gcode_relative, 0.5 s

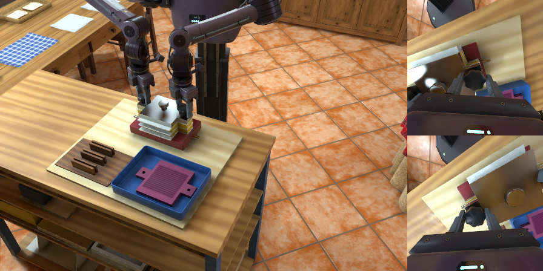R 388 -216 151, 0 0 -100, 70 72 0, 45. L 454 -49 151, 0 0 -100, 70 72 0, 50. Base. Camera 1584 166 1052, -74 -10 -67, -11 99 -2

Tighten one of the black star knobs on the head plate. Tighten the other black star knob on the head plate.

T1 G91 G1 X0.4 Y-0.1 Z0.2 A0.0 B0.1 C-6.2 S31.3
T2 G91 G1 X0.2 Y-0.3 Z-0.5 A0.0 B0.1 C-6.7 S31.2
M100 (base) 0.0 -0.1 0.0
